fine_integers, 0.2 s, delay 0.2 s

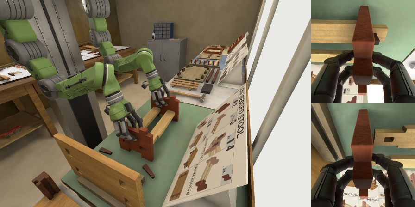R 544 -178 100, 43 -6 -90, 0 100 -7, 11, tips 18 -12 145, 18 15 146, -18 14 145, -18 -13 146. L 544 99 96, 42 0 -91, -1 100 -1, 11, tips 18 13 145, 18 -14 146, -18 -13 146, -18 13 146. Base. Camera 817 -478 485, -42 74 -52, 88 47 -4
54437,-17793,9955,-270,27008,-907,1099,1806,-1214,14528,1842,1485,14598,-1842,1443,14547,-1842,-1261,14565,54417,9919,9608,-91,27030,-83,1090,1844,1325,14548,1842,-1365,14612,-1842,-1346,14635,-1842,1342,14571,0,0,0

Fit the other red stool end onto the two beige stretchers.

54737,-17489,9691,-332,27077,-285,21,1811,1713,12682,1842,-2867,11558,-1842,-2717,11709,-1842,2859,11602,54334,10058,9237,-88,27088,-23,56,1844,-1718,12755,1842,2993,11555,-1842,3098,11475,-1842,-2922,11544,9,-9,-1
